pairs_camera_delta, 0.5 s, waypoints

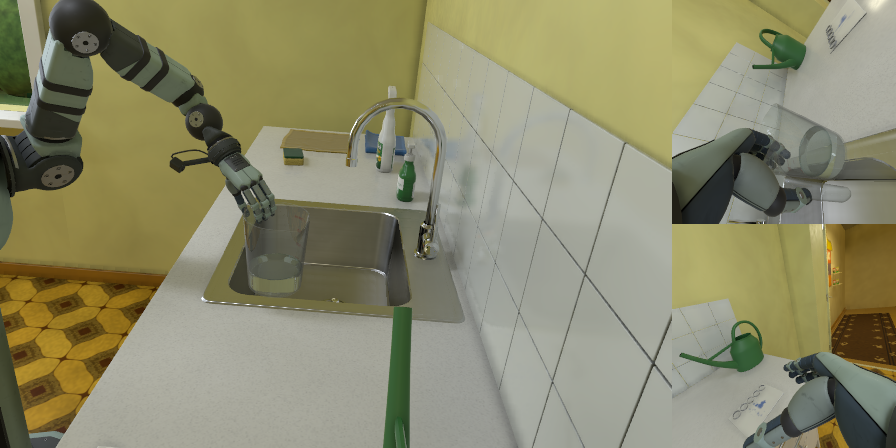R -488 -1 566, 81 43 39, 18 45 -87, 81, tips 13 -10 103, 18 89 104, 3 90 105, -11 90 102. L -159 -18 1026, 25 87 43, -61 -20 77, 42, tips 13 -11 104, 17 -66 105, 3 -67 105, -11 -70 102. Camera 1487, 7 -91 -42

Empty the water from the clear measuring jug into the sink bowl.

R: position x=+0 y=+0 z=+0 rotation rx=+0.0 ry=+0.1 rz=+0.0 | L: position x=-52 y=-59 z=+98 rotation rx=+3.7 ry=-4.4 rz=+1.3 grip=-15 thumb thumb_x=+2 thumb_y=-35 thumb_z=-11 index index_x=+1 index_y=+20 index_z=-5 middle middle_x=+0 middle_y=+12 middle_z=-3 ring ring_x=+0 ring_y=+5 ring_z=+0
